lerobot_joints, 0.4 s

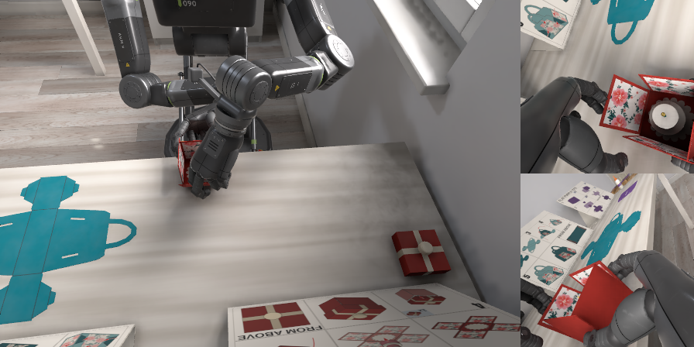R joints 44 -2 -70 95 -57 -115 158, 520 -11 45, 99 0 -17, 0 -100 0, 77, tips 15 1 125, 24 93 125, 6 94 125, -10 43 56, -22 42 51. L joints 84 14 -56 74 62 -86 7, 610 30 77, -13 11 -98, -73 66 17, 62, tips 15 -8 124, 24 -85 125, 6 -86 125, -10 -40 66, -22 -39 59. Torso joints 183. Base. Camera 979 68 638, -55 8 -83, 7 100 6
{"right_j1.pos": 43.6, "right_j2.pos": -2.2, "right_j3.pos": -69.6, "right_j4.pos": 95.4, "right_j5.pos": -56.9, "right_j6.pos": -115.2, "right_j7.pos": 158.4, "right_grip.pos": 80, "right_thumb_x.pos": 15.3, "right_thumb_y.pos": 1.5, "right_thumb_z.pos": 124.9, "right_index_x.pos": 23.9, "right_index_y.pos": 93.1, "right_index_z.pos": 125.3, "right_middle_x.pos": 6.2, "right_middle_y.pos": 93.6, "right_middle_z.pos": 125.2, "right_ring_x.pos": -9.8, "right_ring_y.pos": 42.7, "right_ring_z.pos": 55.7, "right_little_x.pos": -21.7, "right_little_y.pos": 41.5, "right_little_z.pos": 51.2, "left_j1.pos": 83.5, "left_j2.pos": 14.4, "left_j3.pos": -55.7, "left_j4.pos": 73.6, "left_j5.pos": 61.6, "left_j6.pos": -86.2, "left_j7.pos": 6.8, "left_grip.pos": 65, "left_thumb_x.pos": 14.6, "left_thumb_y.pos": -8.0, "left_thumb_z.pos": 123.9, "left_index_x.pos": 23.9, "left_index_y.pos": -85.2, "left_index_z.pos": 125.2, "left_middle_x.pos": 6.2, "left_middle_y.pos": -85.6, "left_middle_z.pos": 125.1, "left_ring_x.pos": -10.1, "left_ring_y.pos": -40.3, "left_ring_z.pos": 65.8, "left_little_x.pos": -21.6, "left_little_y.pos": -38.8, "left_little_z.pos": 59.2, "t1.pos": 183.2, "forward.pos": 0.0, "left.pos": 0.0, "turn_left.pos": 0.0}

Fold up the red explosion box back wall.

{"right_j1.pos": 43.6, "right_j2.pos": -2.2, "right_j3.pos": -69.5, "right_j4.pos": 95.2, "right_j5.pos": -56.3, "right_j6.pos": -115.3, "right_j7.pos": 158.0, "right_grip.pos": 65, "right_thumb_x.pos": 15.9, "right_thumb_y.pos": 9.7, "right_thumb_z.pos": 125.6, "right_index_x.pos": 23.8, "right_index_y.pos": 88.8, "right_index_z.pos": 125.7, "right_middle_x.pos": 6.2, "right_middle_y.pos": 90.4, "right_middle_z.pos": 124.6, "right_ring_x.pos": -10.2, "right_ring_y.pos": 42.4, "right_ring_z.pos": 55.8, "right_little_x.pos": -21.3, "right_little_y.pos": 41.5, "right_little_z.pos": 51.2, "left_j1.pos": 82.8, "left_j2.pos": 15.9, "left_j3.pos": -55.3, "left_j4.pos": 79.9, "left_j5.pos": 61.8, "left_j6.pos": -88.8, "left_j7.pos": 10.8, "left_grip.pos": 65, "left_thumb_x.pos": 14.7, "left_thumb_y.pos": -8.1, "left_thumb_z.pos": 123.9, "left_index_x.pos": 24.4, "left_index_y.pos": -84.7, "left_index_z.pos": 125.2, "left_middle_x.pos": 6.2, "left_middle_y.pos": -86.0, "left_middle_z.pos": 125.2, "left_ring_x.pos": -10.1, "left_ring_y.pos": -40.4, "left_ring_z.pos": 65.7, "left_little_x.pos": -21.4, "left_little_y.pos": -38.8, "left_little_z.pos": 59.2, "t1.pos": 183.4, "forward.pos": 0.0, "left.pos": 0.0, "turn_left.pos": 0.0}
